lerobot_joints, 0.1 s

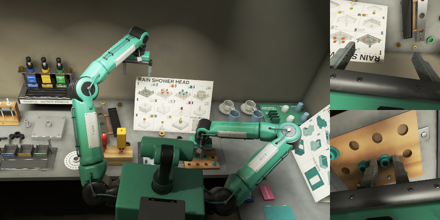R joints 126 46 -120 131 -73 72 -104, 419 -185 32, 1 0 -100, 0 100 0, 29. L joints 140 16 -127 60 139 -101 33, 643 162 351, 0 0 -100, 0 100 0, 110. Torso joints 476. Base. Camera -611 53 1306, 73 -3 -69, 5 -99 9
{"right_j1.pos": 126.1, "right_j2.pos": 45.7, "right_j3.pos": -120.3, "right_j4.pos": 131.4, "right_j5.pos": -73.4, "right_j6.pos": 72.2, "right_j7.pos": -103.6, "right_grip.pos": 27, "left_j1.pos": 140.4, "left_j2.pos": 16.2, "left_j3.pos": -126.7, "left_j4.pos": 60.1, "left_j5.pos": 139.3, "left_j6.pos": -100.7, "left_j7.pos": 32.6, "left_grip.pos": 100, "t1.pos": 475.7, "forward.pos": 0.0, "left.pos": 0.0, "turn_left.pos": 0.0}

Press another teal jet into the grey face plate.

{"right_j1.pos": 126.1, "right_j2.pos": 45.8, "right_j3.pos": -120.3, "right_j4.pos": 131.3, "right_j5.pos": -73.4, "right_j6.pos": 72.2, "right_j7.pos": -103.7, "right_grip.pos": 27, "left_j1.pos": 140.4, "left_j2.pos": 16.2, "left_j3.pos": -126.7, "left_j4.pos": 60.1, "left_j5.pos": 139.3, "left_j6.pos": -100.7, "left_j7.pos": 32.5, "left_grip.pos": 100, "t1.pos": 475.7, "forward.pos": 0.0, "left.pos": 0.0, "turn_left.pos": 0.0}
